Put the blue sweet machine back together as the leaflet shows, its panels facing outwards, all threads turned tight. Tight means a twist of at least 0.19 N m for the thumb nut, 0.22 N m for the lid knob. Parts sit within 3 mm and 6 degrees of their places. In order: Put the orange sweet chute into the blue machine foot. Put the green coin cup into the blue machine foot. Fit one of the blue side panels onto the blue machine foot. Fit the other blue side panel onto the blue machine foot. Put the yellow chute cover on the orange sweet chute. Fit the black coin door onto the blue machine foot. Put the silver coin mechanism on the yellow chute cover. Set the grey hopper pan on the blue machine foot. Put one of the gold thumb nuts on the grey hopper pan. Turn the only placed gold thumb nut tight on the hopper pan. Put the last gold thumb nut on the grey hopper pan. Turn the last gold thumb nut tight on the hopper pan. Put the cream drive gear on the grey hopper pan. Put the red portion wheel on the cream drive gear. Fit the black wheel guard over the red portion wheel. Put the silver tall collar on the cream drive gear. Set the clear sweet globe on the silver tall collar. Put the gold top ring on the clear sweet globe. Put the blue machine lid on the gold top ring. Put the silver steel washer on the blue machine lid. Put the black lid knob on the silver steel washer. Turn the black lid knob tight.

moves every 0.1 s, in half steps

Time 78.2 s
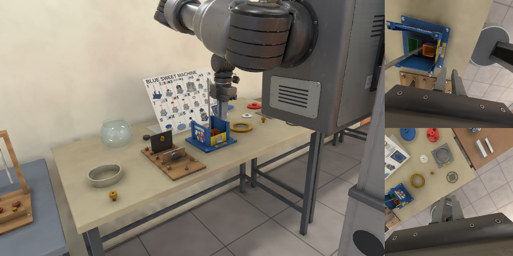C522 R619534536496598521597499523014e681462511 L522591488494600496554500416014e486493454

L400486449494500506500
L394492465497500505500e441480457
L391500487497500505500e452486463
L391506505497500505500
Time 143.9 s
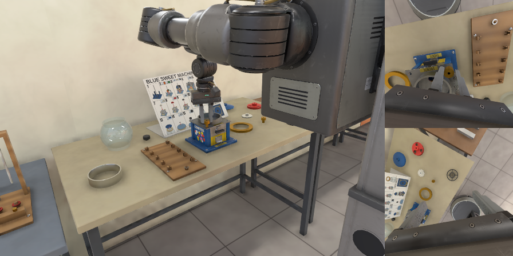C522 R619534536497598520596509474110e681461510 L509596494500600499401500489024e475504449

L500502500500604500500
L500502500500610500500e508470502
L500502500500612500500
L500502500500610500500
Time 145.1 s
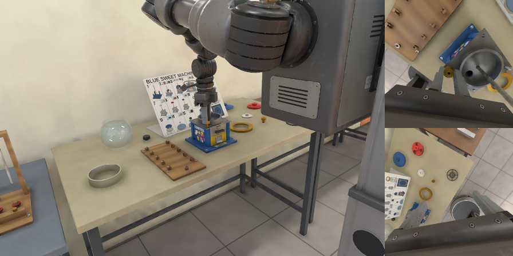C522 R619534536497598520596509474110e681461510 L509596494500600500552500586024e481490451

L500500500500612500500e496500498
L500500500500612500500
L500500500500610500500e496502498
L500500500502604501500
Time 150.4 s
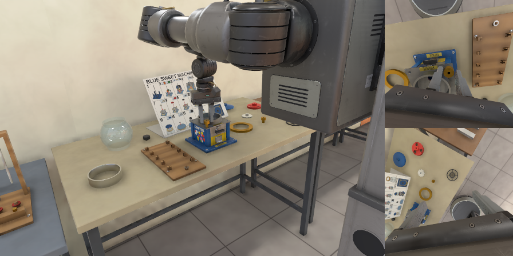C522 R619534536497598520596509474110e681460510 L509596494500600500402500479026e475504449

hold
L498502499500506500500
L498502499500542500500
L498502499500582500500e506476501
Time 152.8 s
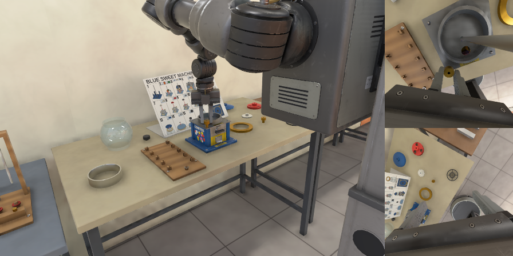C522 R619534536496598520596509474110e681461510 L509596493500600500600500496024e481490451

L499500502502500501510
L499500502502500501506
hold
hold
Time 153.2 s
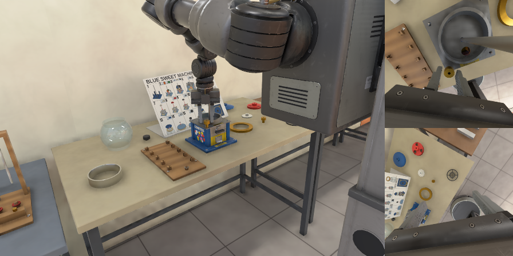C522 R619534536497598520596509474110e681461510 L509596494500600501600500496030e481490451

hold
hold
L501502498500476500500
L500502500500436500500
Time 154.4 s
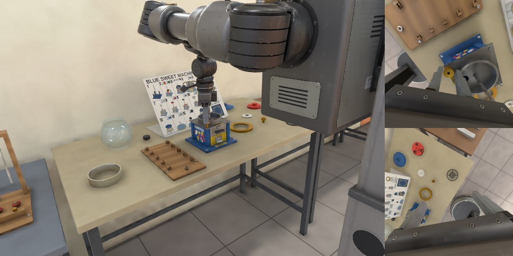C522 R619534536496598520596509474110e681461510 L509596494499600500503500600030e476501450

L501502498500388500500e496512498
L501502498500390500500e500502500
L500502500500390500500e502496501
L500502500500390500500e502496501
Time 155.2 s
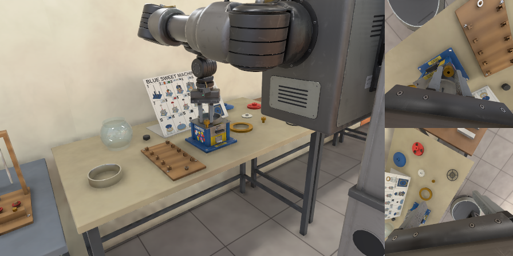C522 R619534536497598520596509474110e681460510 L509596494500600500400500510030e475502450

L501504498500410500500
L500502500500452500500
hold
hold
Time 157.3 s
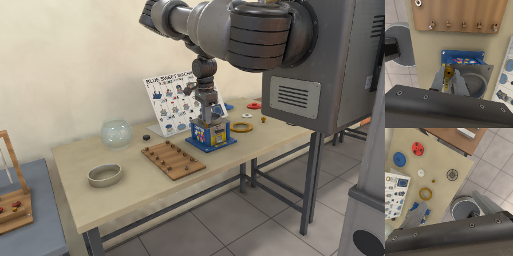C522 R619534536497598520596509474110e681461510 L509596494500600500471500596022e478496450

L500502500500610500500
L500502500500610500500e518474505
L500502500500610500500
L500502500500610500500e508488502
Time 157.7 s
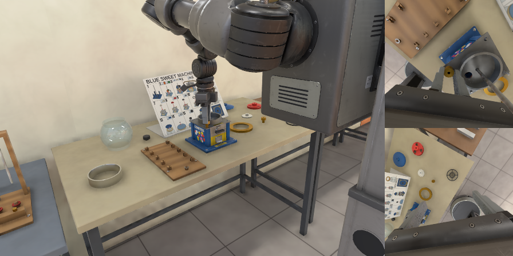C522 R619534536497598520596509474110e681460510 L509596494500600500544500590022e481490451

L500502500500610500500
L500502500500612500500e498502499
L500502500500612500500
L500502500500610500500e495502497
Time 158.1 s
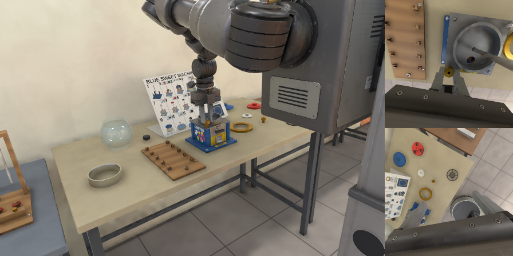C522 R619534536497598520596509474110e681461510 L509596494500600500593500536022e481490451

L500502500500604500500
L500502500500568500500
L500502500500530500500
hold
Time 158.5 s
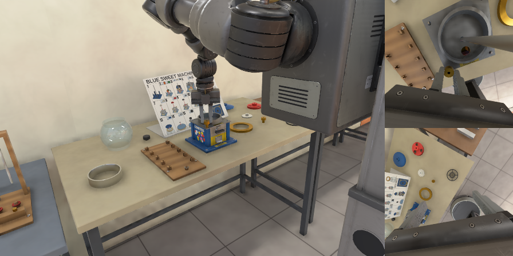C522 R619534536497598520596509474110e681460510 L509596494500600500600500496022e482489451

hold
L500502500500498500510
L500502500500498500507
hold
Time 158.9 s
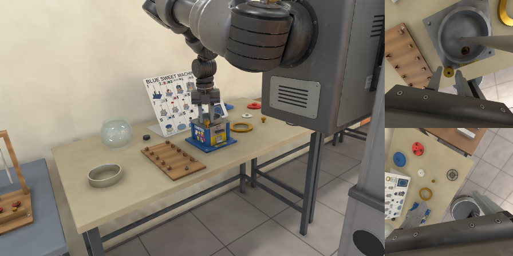C522 R619534536497598520596509474110e681460510 L509596494500600500600500497032e482489451

hold
L498500499500494500500
L498500499500460500500
L500502500500420500500
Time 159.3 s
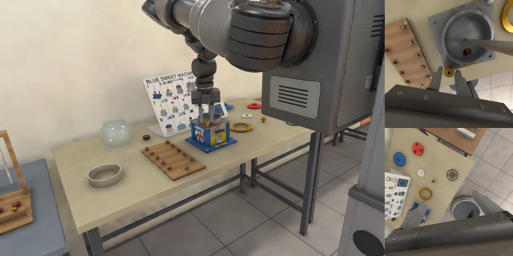C522 R619534536496598520596509474110e681460510 L509596494500600500599500513029e481490451

L500504500500396500500
L500504500500388500500
L500502500500388500500
L500502500500388500500e488520496
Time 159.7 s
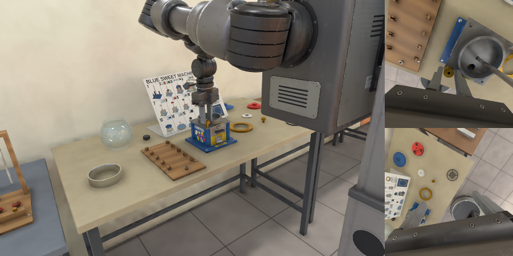C522 R619534536497598520596509474110e681460510 L509596494500600500563500577029e478495450

L500502500500390500500
L498502499499390502500
L500502500500390500500
L500502500500388500500
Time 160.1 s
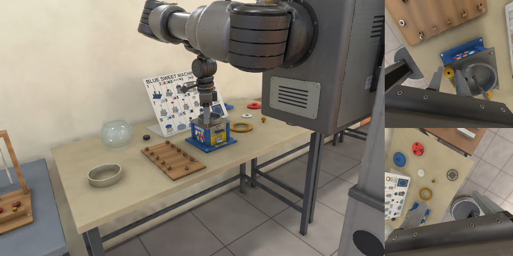C522 R619534536496598520596509474110e681461510 L509596494500600500494500600029e476500450

L500502500500390500500e492520498
L501502498500388500500e500500500
L500502500500390500500
L501502498500390500500e504498502
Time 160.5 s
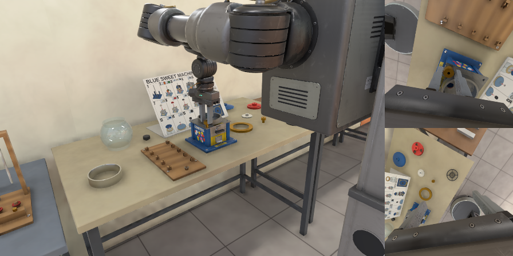C522 R619534536497598520596509474110e681461510 L509596494500600500427500569029e475502449

L500500500500388500500e500498500
L500500500500390500500e504494502
L499504497500390500500e500502500
L500500500500396500500
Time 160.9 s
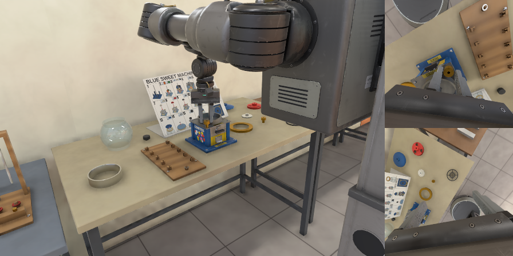C522 R619534536497598520596509474110e681460510 L509596494499600500400499501029e475502450

L501502498500430500500
L500502500500470500500
hold
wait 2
L500502500500500500471
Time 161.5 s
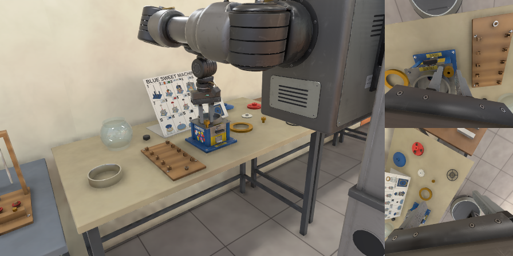C522 R619534536497598520596509474110e681460510 L509596494500600500402499479029e475504449

hold
hold
hold
L500502500500524500500
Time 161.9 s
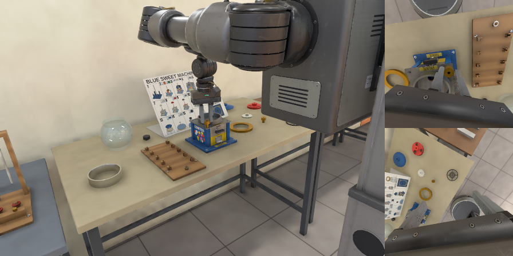C522 R619534536497598520596509474110e681460510 L509596494500600500402500479024e475504449

L500502500500564500500
L500502500500596500500e506472501
L498502499500608500500
L498502499500610500500
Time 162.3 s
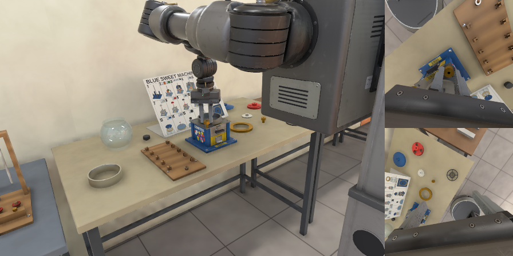C522 R619534536497598520596509474110e681461510 L509596494500600500406500533024e476500450

L498502499500610500500
L498502499500610500500e513474505
L498502499500610500500
L498502499500610500500
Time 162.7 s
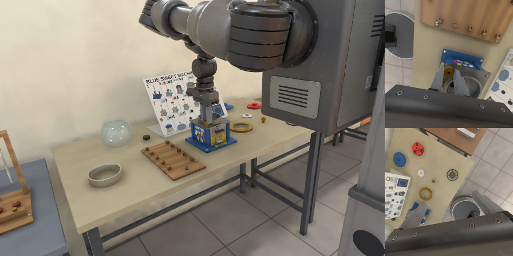C522 R619534536496598520596509474110e681460510 L509596494500600500453500588024e478495450

L498502499499612502500e518472505
L498502499499610502500
L498502499499610502500e512486504
L498500499500610500500
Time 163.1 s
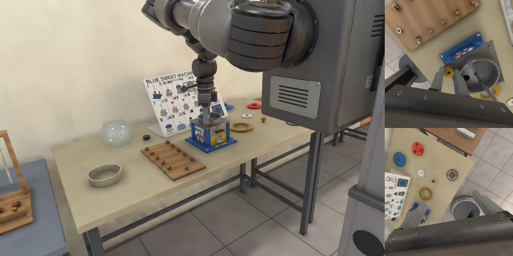C522 R619534536496598520596509474110e681460510 L509596494500600500527500596024e481491451

L497500501500610500500e500498500
L499500502500610500500
L499500502500612500500e498502499
L499500502500610500500
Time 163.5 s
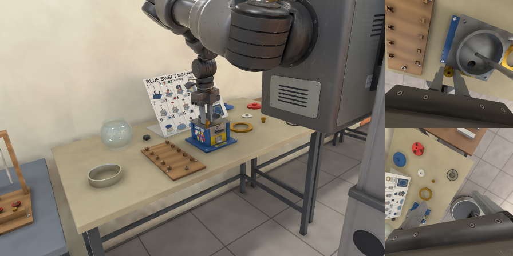C522 R619534536497598520596509474110e681460510 L509596494500600500585500552024e481490451

L499500502500610500500e496502498
L500500500502588501500
L500500500502548501500
hold
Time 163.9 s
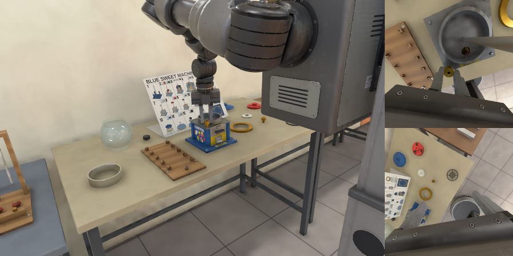C522 R619534536497598520596509474110e681460510 L509596494500600500600500497024e481490451

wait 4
L499498502
hold
hold
L499498502500500500510
L499498502500500500506
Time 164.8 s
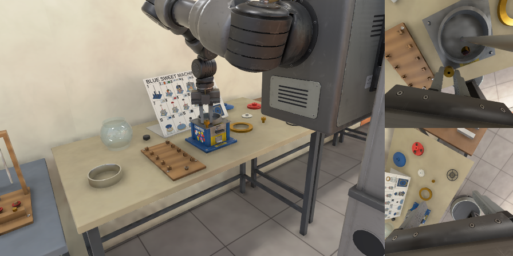C522 R619534536497598520596509474110e681460510 L509596494500600500600500496024e481490451

hold
L501502498
hold
hold
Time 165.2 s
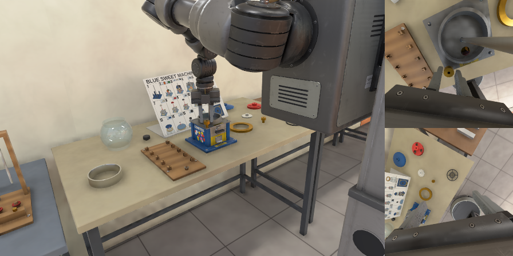C522 R619534536497598520596509474110e681460510 L509595494500600500600500496030e481490451

L500502500500478500500
L500502500500438500500
L500502500500404500500
L498502499500390500500
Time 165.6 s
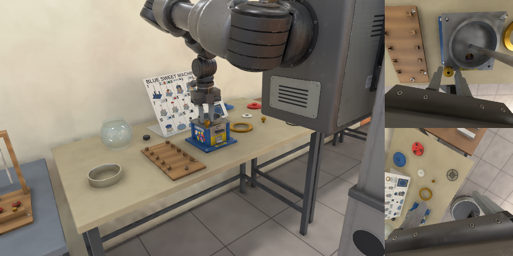C522 R619534536497598520596509474110e681460510 L509595494500600500592500540030e479492451

L498502499500390500500
L498502499500390500500
L501502498500390500500
L500502500500388500500
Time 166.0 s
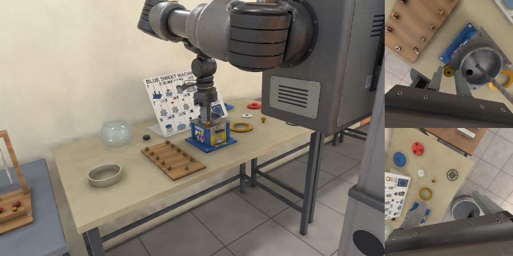C522 R619534536497598520596509474110e681460510 L509595494500600501539499592030e476498450

L500502500500390500500e497522501
L500502500500390500500
L501502498500390500500e500510500
L501502498500388500500e500504500
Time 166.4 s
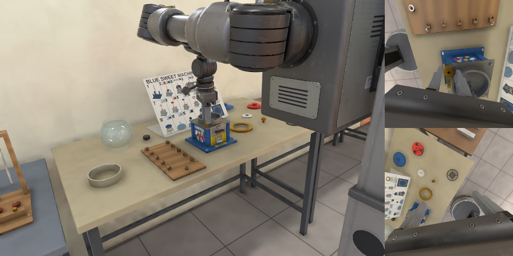C522 R619534536497598520596509474110e681461510 L509596494500600500466499594030e475502449

L500500500500390500500e504496502
L500500500500390500500e502494501
L500504500498390499500
L500502500498390499500e504496502
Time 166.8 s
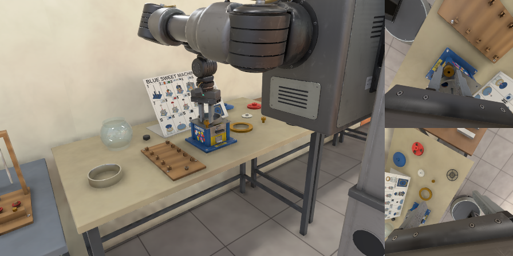C522 R619534536497598520596509474110e681461510 L509595494500600500411500546030e475502450

L500502500500390500500
L500500500500388500500
L499504497500410500500
L498502499500452500500
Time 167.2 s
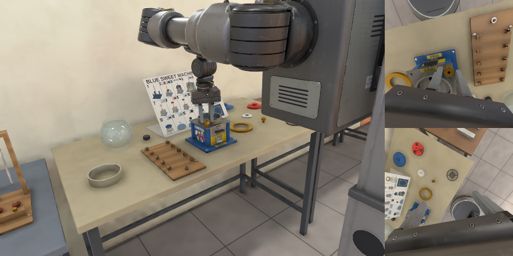C522 R619534536497598520596509474110e681460510 L509596494500600499402500481030e475505449

hold
L500502500500498500500
Le502492501
hold
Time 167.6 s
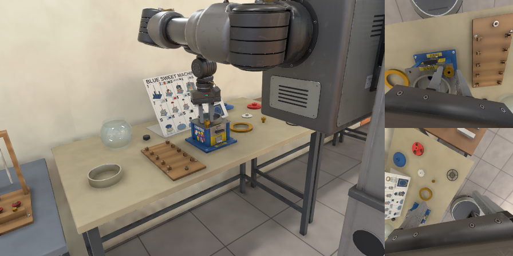C522 R619534536497598520596509474110e681460510 L509596494500600499402500479030e475505449

hold
L500502500500500500470
hold
hold
hold
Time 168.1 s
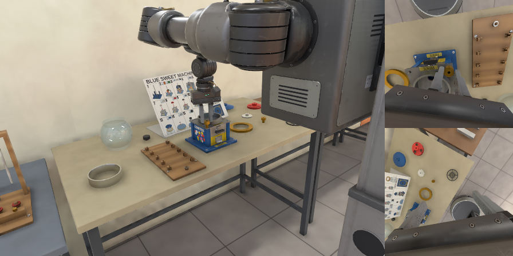C522 R619534536497598520596509474110e681460510 L509596494500600499402500479024e475504449

L500500500500508500500
L500500500500546500500
L500500500500588500500
L500500500500614500500
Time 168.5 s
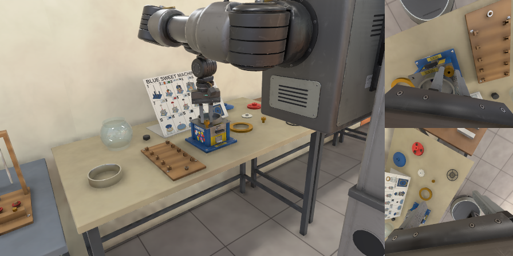C522 R619534536497598520596509474110e681460510 L509596494500600499400500507024e475503450

L500500500500620500500e510470503
L500500500500622500500
L498500499500620500500
L498500499500620500500e512466502
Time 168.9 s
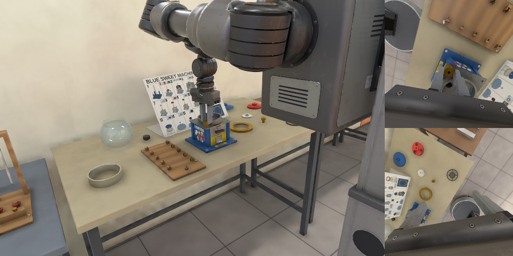C522 R619534536497598520596509474110e681460510 L509596494500600500437500578024e477498450

L498500499500620500500
L498500499500620500500
L500500500500622500500
L500500500500622500500
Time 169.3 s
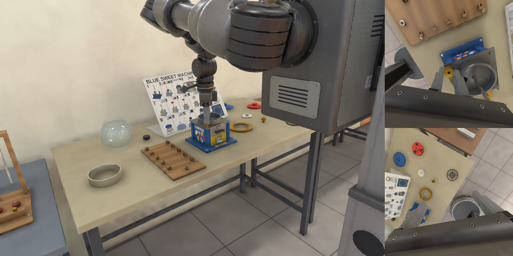C522 R619534536497598520596509474110e681460510 L509596494500600500513500599023e480492451

L500500500500622500500e508486502
L500500500500624500500
L500500500500616500500e500500500
L500502500500578500500
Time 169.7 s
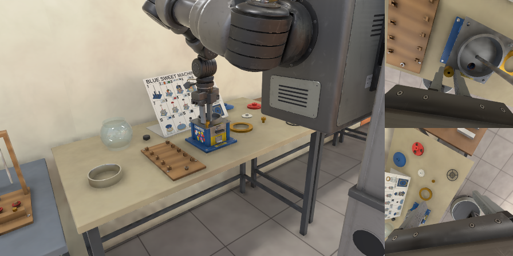C522 R619534536497598520596509474110e681460510 L509596494500600500580500560024e482490451

L500502500
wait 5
L501504498
hold
hold
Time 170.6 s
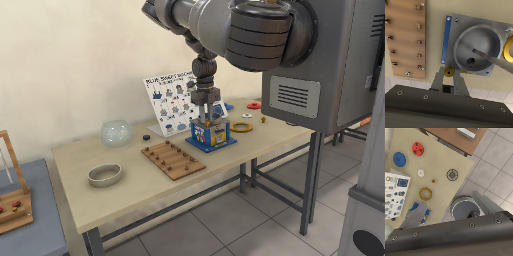C522 R619534536497598520596509474110e681460510 L509596494500600500588500548023e481490451

L501504498500532500500
L501504498500556500500e495502497
L500504500500550500500
hold
